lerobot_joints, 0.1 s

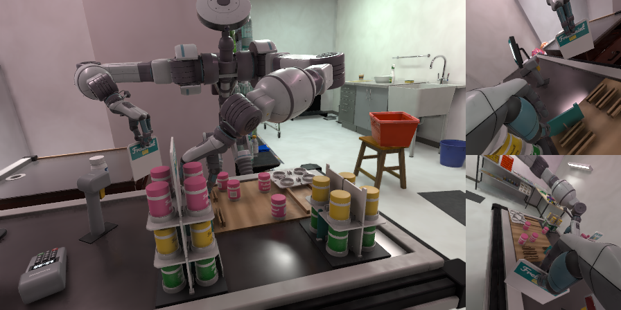R joints 108 112 -90 137 110 -46 -36, 402 -403 224, 5 7 -100, 64 76 8, 0, tips 21 48 153, 30 67 154, 7 67 154. L joints 112 12 -99 74 122 -52 -55, 720 -216 142, -2 -6 -100, 23 97 -7, 14, tips 21 -40 153, 29 -75 155, 6 -75 155. Torso joints 453. Camera 1427 -241 469, -93 17 -31, 20 98 -7
{"right_j1.pos": 108.3, "right_j2.pos": 112.5, "right_j3.pos": -90.5, "right_j4.pos": 136.7, "right_j5.pos": 110.1, "right_j6.pos": -46.4, "right_j7.pos": -36.0, "right_grip.pos": 0, "right_thumb_x.pos": 21.5, "right_thumb_y.pos": 47.7, "right_thumb_z.pos": 152.8, "right_index_x.pos": 29.9, "right_index_y.pos": 66.7, "right_index_z.pos": 154.3, "right_middle_x.pos": 6.6, "right_middle_y.pos": 67.3, "right_middle_z.pos": 154.3, "left_j1.pos": 111.9, "left_j2.pos": 12.0, "left_j3.pos": -98.8, "left_j4.pos": 74.3, "left_j5.pos": 122.1, "left_j6.pos": -51.6, "left_j7.pos": -54.8, "left_grip.pos": 12, "left_thumb_x.pos": 21.4, "left_thumb_y.pos": -40.2, "left_thumb_z.pos": 153.2, "left_index_x.pos": 29.4, "left_index_y.pos": -74.8, "left_index_z.pos": 155.0, "left_middle_x.pos": 6.1, "left_middle_y.pos": -75.0, "left_middle_z.pos": 154.8, "t1.pos": 453.3}

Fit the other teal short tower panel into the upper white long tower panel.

{"right_j1.pos": 108.3, "right_j2.pos": 112.5, "right_j3.pos": -90.5, "right_j4.pos": 136.8, "right_j5.pos": 110.1, "right_j6.pos": -46.4, "right_j7.pos": -36.0, "right_grip.pos": 0, "right_thumb_x.pos": 23.1, "right_thumb_y.pos": 62.8, "right_thumb_z.pos": 147.7, "right_index_x.pos": 29.2, "right_index_y.pos": 56.2, "right_index_z.pos": 150.3, "right_middle_x.pos": 6.8, "right_middle_y.pos": 61.5, "right_middle_z.pos": 151.5, "left_j1.pos": 111.1, "left_j2.pos": 10.8, "left_j3.pos": -99.1, "left_j4.pos": 74.2, "left_j5.pos": 121.3, "left_j6.pos": -50.3, "left_j7.pos": -54.5, "left_grip.pos": 12, "left_thumb_x.pos": 21.5, "left_thumb_y.pos": -40.0, "left_thumb_z.pos": 153.2, "left_index_x.pos": 29.3, "left_index_y.pos": -74.7, "left_index_z.pos": 155.0, "left_middle_x.pos": 6.1, "left_middle_y.pos": -74.8, "left_middle_z.pos": 154.8, "t1.pos": 453.3}
